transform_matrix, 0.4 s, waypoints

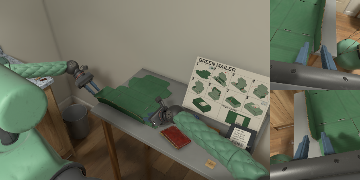R 682 33 74, 4 82 -57, 100 -3 3, 30. L 683 426 74, 4 -82 -57, -100 -2 -3, 30. Base. Camera -44 -540 1007, 58 52 -63, 62 -78 -7
right matrix: -0.006 0.999 0.039 0.682 0.574 -0.028 0.818 0.033 0.819 0.028 -0.573 0.074; gripper: 0.030
left matrix: -0.012 -0.999 0.038 0.683 -0.573 -0.025 -0.819 0.426 0.820 -0.032 -0.572 0.074; gripper: 0.030
base: 0.000 0.000 0.000

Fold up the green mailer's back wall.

right matrix: -0.008 0.999 0.040 0.679 0.574 -0.028 0.819 0.031 0.819 0.030 -0.573 0.077
left matrix: -0.014 -0.999 0.040 0.679 -0.573 -0.025 -0.819 0.425 0.819 -0.034 -0.573 0.077
